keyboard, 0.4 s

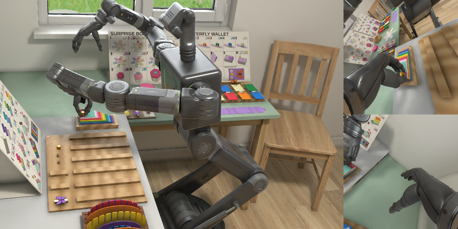R -309 806 1928, 0 100 0, -94 0 -33, 96, tips 15 -12 123, 21 106 124, 4 106 125, -13 107 122, -28 104 102. L -290 989 1662, -1 100 0, -82 -1 -57, 10, tips 19 -35 124, 24 -61 126, 5 -58 124, -10 -43 56, -22 -42 51. Base. Camera 1060, 5 50 86, 99 -10 0

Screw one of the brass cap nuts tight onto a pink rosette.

L> z8 thumb 0 4 0 index 0 -2 0 middle 0 -4 0
